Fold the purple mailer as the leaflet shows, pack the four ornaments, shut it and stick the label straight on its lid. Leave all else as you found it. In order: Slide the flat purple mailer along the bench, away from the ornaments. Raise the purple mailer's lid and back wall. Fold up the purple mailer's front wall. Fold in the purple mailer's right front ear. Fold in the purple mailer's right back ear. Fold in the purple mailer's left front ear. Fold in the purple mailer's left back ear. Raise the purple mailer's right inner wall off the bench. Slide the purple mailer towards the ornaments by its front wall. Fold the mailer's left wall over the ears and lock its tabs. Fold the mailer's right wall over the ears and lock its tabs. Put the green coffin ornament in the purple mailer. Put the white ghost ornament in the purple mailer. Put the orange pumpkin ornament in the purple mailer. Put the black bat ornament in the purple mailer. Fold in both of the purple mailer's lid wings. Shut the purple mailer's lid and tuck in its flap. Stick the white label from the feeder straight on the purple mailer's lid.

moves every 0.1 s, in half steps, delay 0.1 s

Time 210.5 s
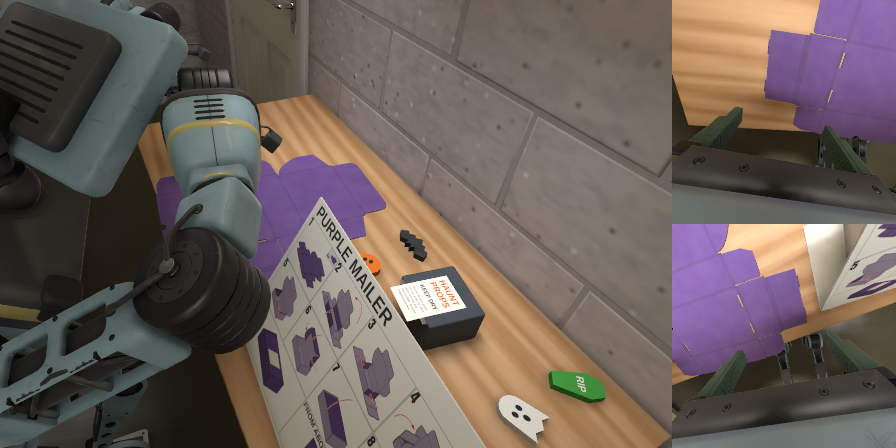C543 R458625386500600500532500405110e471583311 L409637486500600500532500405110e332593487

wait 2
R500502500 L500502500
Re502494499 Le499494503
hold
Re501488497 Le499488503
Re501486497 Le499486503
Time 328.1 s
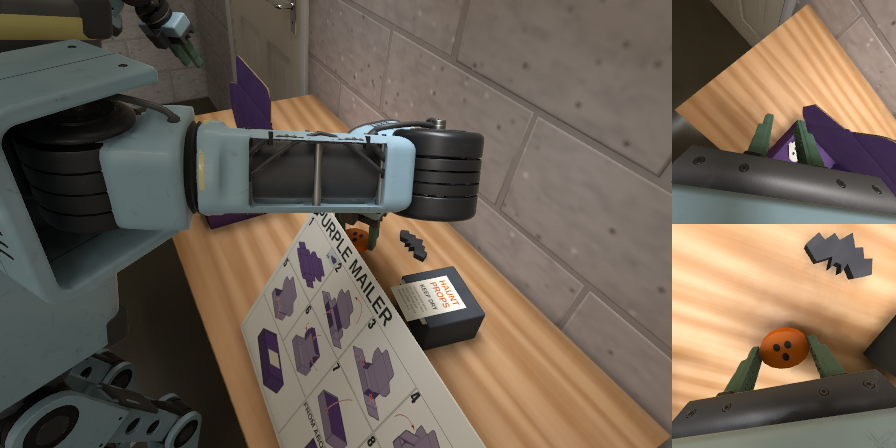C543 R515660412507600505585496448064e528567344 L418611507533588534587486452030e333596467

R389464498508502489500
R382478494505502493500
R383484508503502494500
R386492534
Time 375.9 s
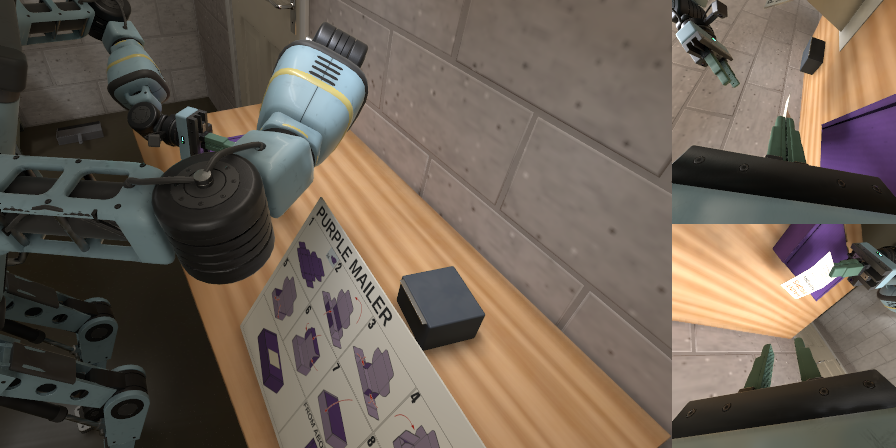C543 R490598433484572568404474506030e473570324 L451629443594505466493600497000e364588519

B493516505
B495511503
hold
hold
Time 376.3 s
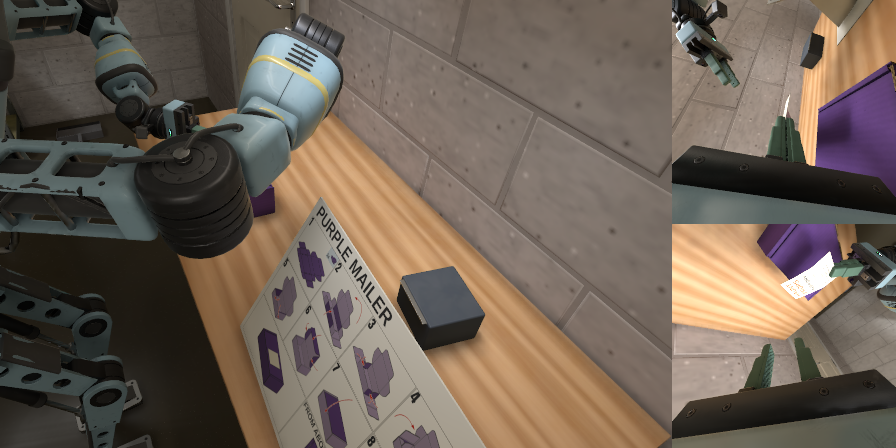C543 R483598440483572568404474504030e467570331 L443629450594505467493600497000e356588525

hold
hold
hold
R490514505483520504500 L468508513
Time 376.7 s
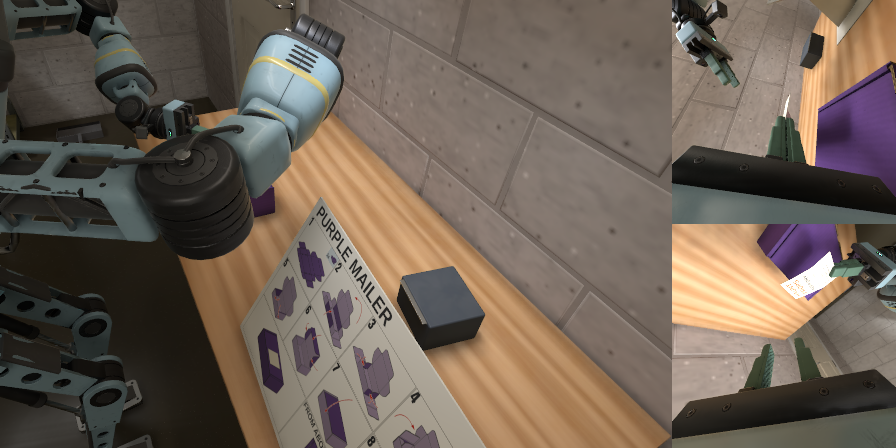C543 R484599440483572568404474504030e467570331 L444629449594506467493600497000e356588525

R483532508468540508500 L441518524501498498500
R475542510465550506500 L434526531
R472550506465552503500 L444530531
R473558504467554503500 L466520519
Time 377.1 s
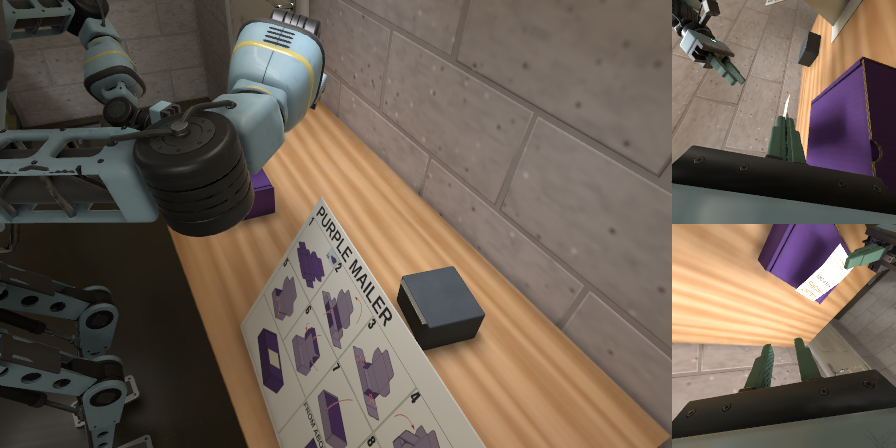C543 R480604441495583556409473532030e467565335 L434632454595505468494600497000e347590528

R471564505470554502500
R460576510471554500500
R451586513472554499500
R440588511473556494500e487498597
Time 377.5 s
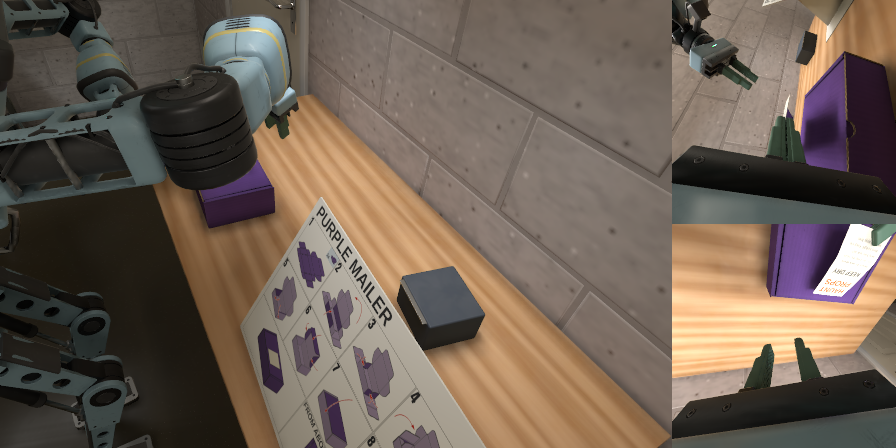C543 R473618443512593534430484570030e466560348 L429635456595505468494600497000e342591529

R437578509476554494500e481500599
R459546504486534496500e486502562
hold
hold
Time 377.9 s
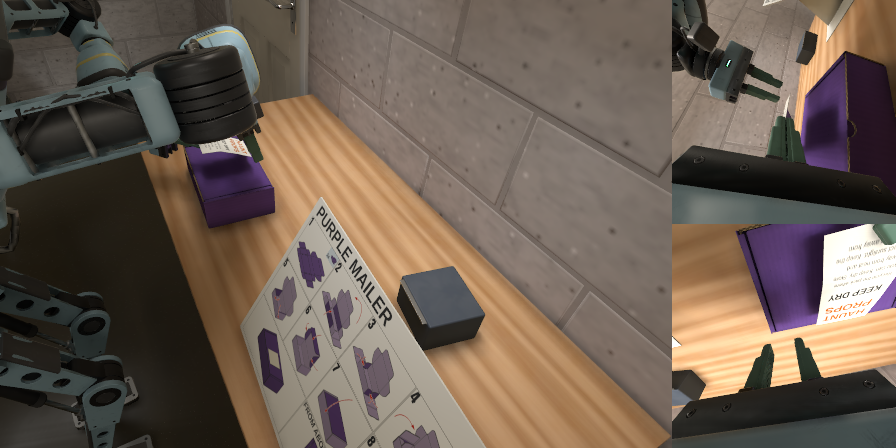C543 R461634445524596511458500591030e463560366 L429635457595505468494600497000e342591529

R500500500
R499500502
hold
hold
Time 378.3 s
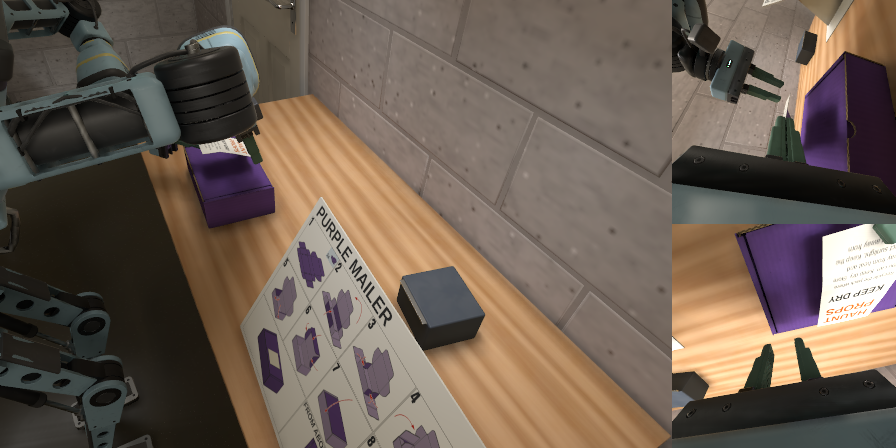C543 R461635444524596511459500591030e463560366 L429635456595505468494600497000e342591529

R499500502
hold
hold
hold
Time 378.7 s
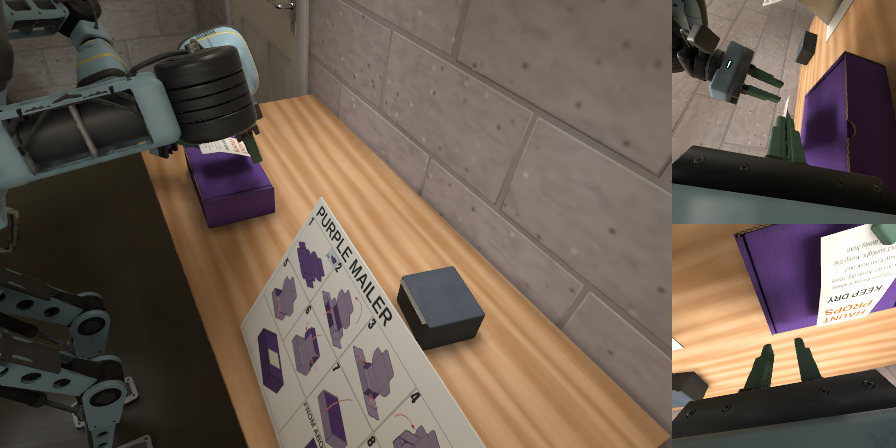C543 R461634445524597511459500591030e463560366 L429635456595505468494600497000e342591529

R486512536 L501520503
R469526573 L499540504
R462534587 L498546506e490540493
R465534582 L499540504e487538494
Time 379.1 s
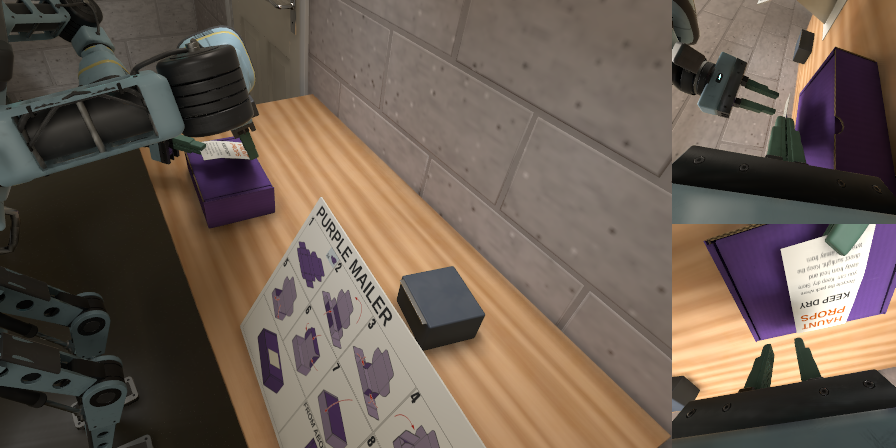C543 R457638455524597511458500591030e461563374 L430640457595505468494600497000e342594529

R471540560 L499532502e497524493
R477548535 L499522497
R488544514 L501514498
R496534502
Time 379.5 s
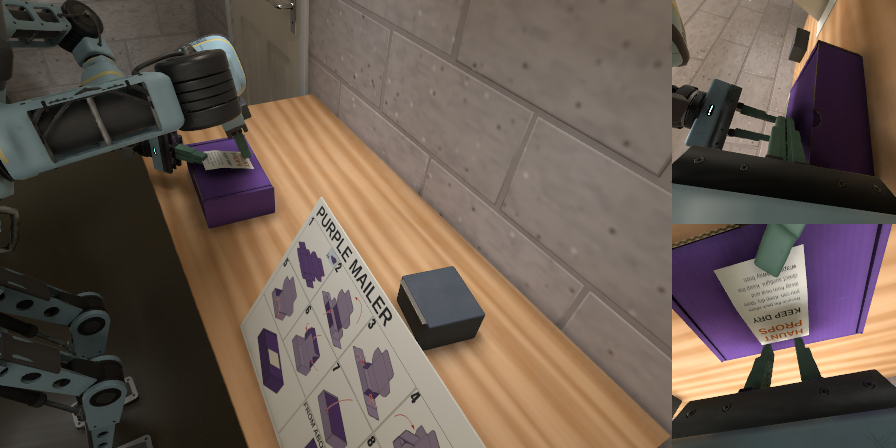C543 R451648466524597511458500591030e454570388 L429646457595505468494600497000e341600527

R500526500
R498522499 L498500499499500502513
R500512500
hold
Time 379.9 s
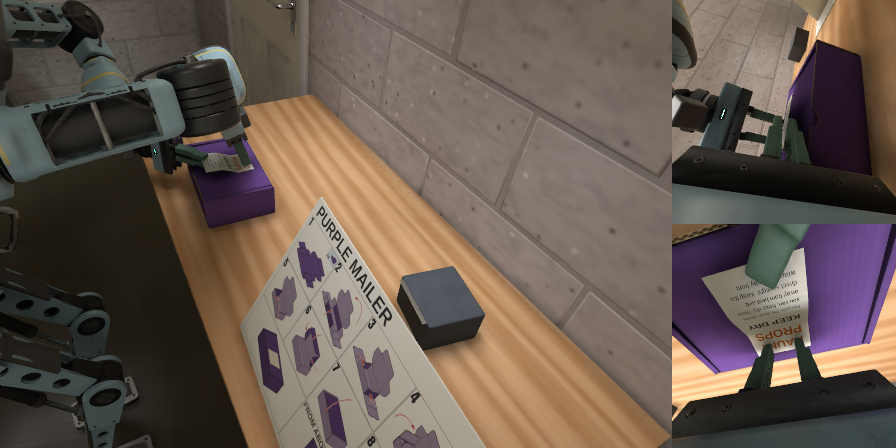C543 R451652466524596511459500591030e454573389 L429647457595505468494600497013e341600527

hold
L502500501
hold
hold
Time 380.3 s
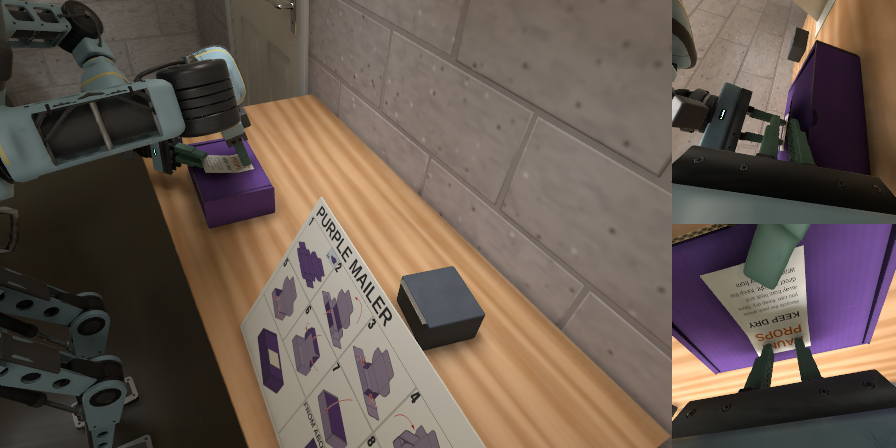C543 R451652466524596511459500591030e454573390 L429647457595505468493600497013e341600527

hold
hold
L503500502
hold
hold
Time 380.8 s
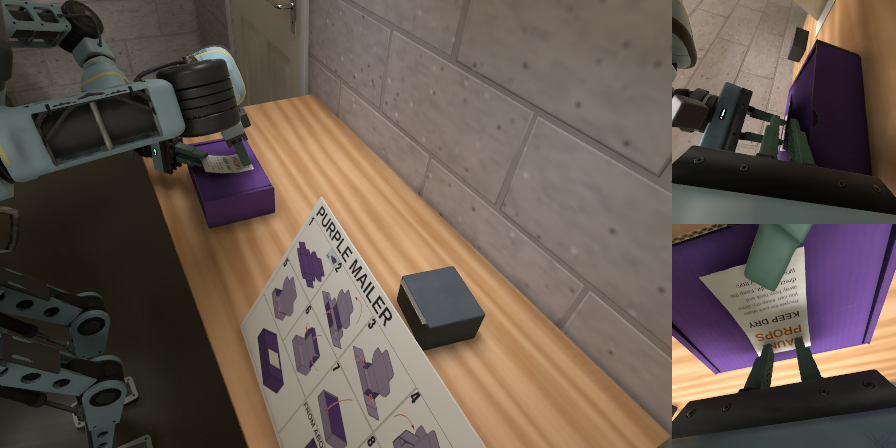C543 R451652466524596511459500591030e454573390 L430647457595505468493600497013e341600527

hold
L479498491
R501508498 L457498482
L443502475
L442510472499500502500
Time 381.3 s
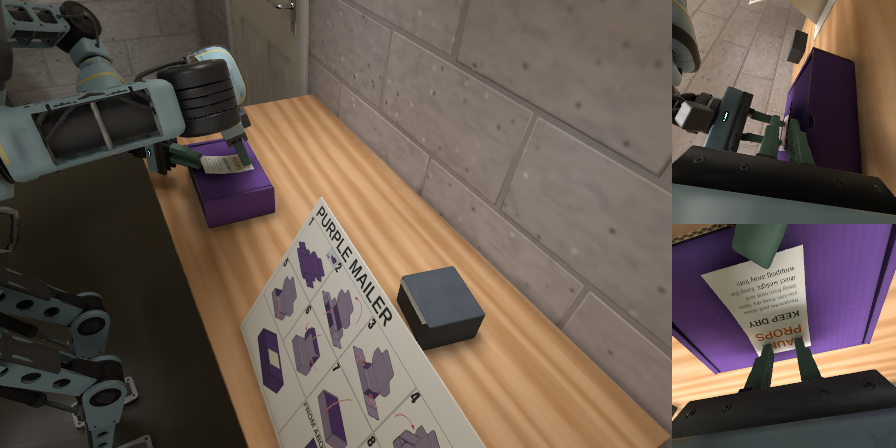C543 R451652466524596511459500591030e454573390 L425646455595505468493600497013e339601528

L466536483492500516500e495512497
R498508499 L494558494486500529487e514504497
R492508495 L512544500489500524500e517500497
R480508490 L516522505
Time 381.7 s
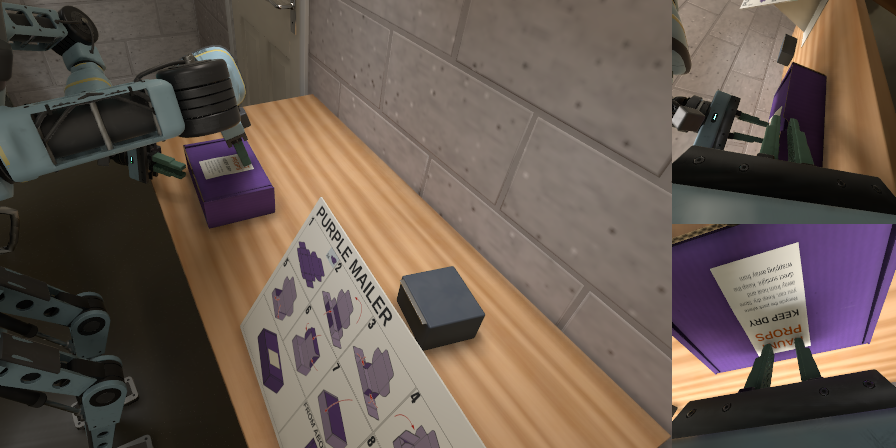C543 R451652466524596511459500591030e454573389 L417653451594514467482598491005e337603527

R468508484 L511506505
R458508480e500492500
R454506479 L505502503
R450506477
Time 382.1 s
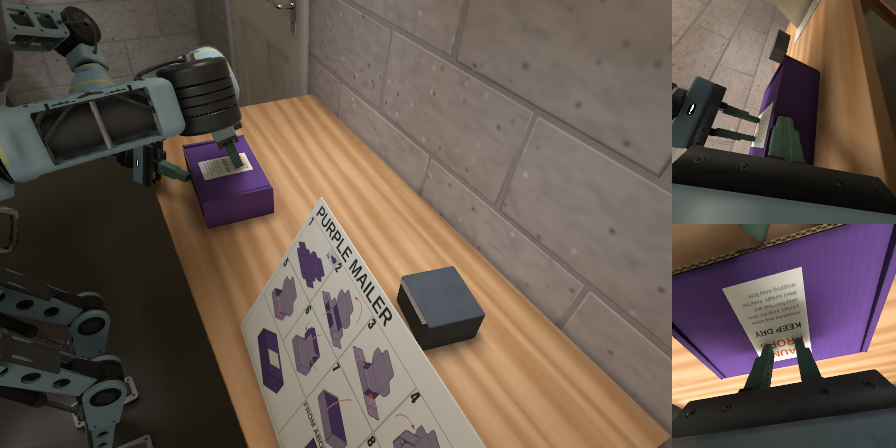C543 R445652464525596511459500591030e454572389 L419656452593518467478597490000e339603527

R450506477
R457504479
R460504481
R465504484
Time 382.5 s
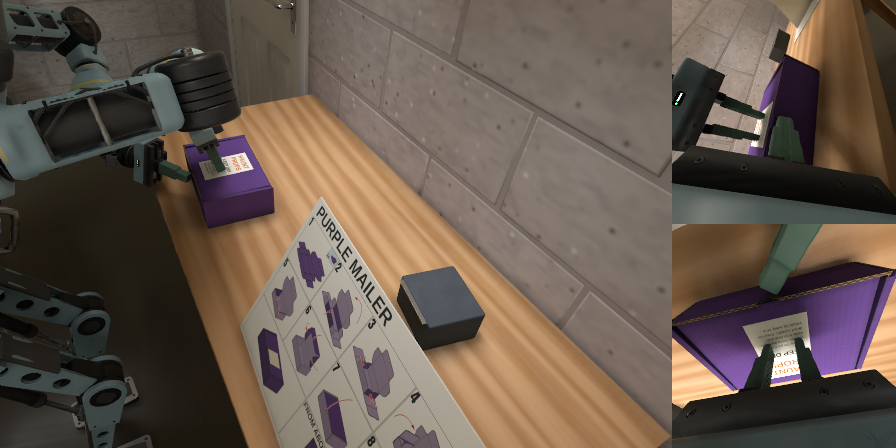C543 R435652459525596511458500591030e454571389 L419656452593518467478597490000e339603527

R478504490
R491500496
R498486499
R502470497 L498498499
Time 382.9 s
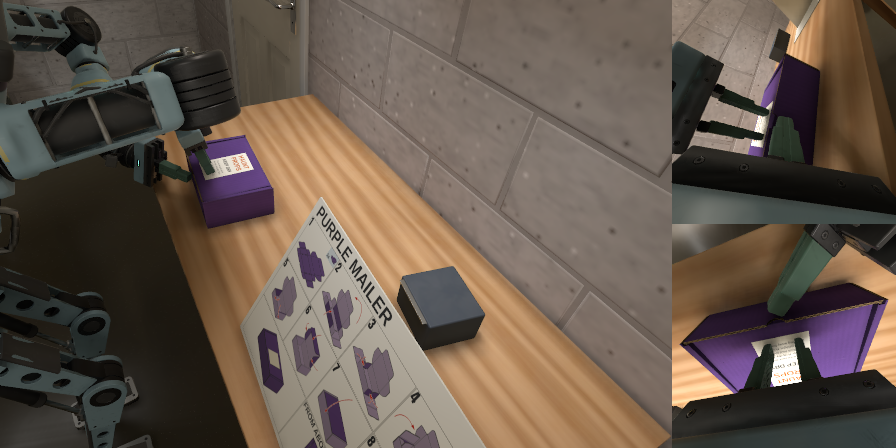C543 R430652457524596511458500591030e454570390 L420656452593518467478597490000e339603527

R511456479 L486492493
R518450462e520460458 L472484491
R522446452e521456449 L467464514e441486517
R523446450500500500534e521460447 L466446545500500500540e412462526
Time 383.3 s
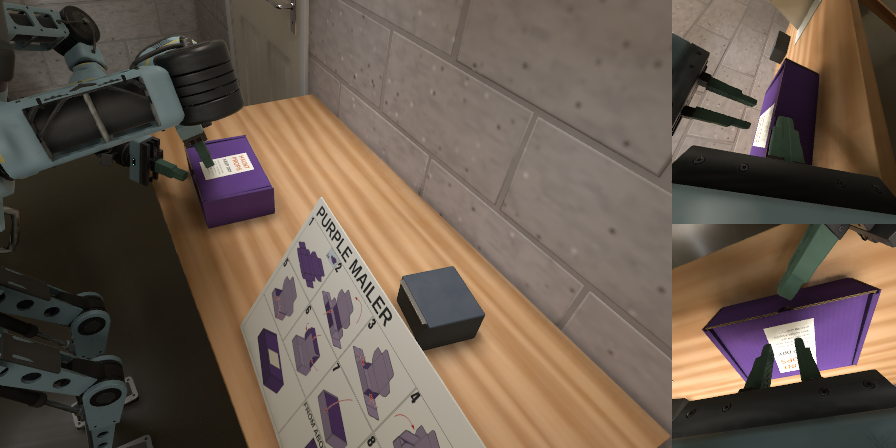C543 R433644453524596511458500591030e456564384 L417654451593518467478597490000e337603528

R522448452 L465438561500500500540
R520454455 L470442557500500500540
R513470473 L483464534500500500540e436474506
L493488510498500499536e474496500
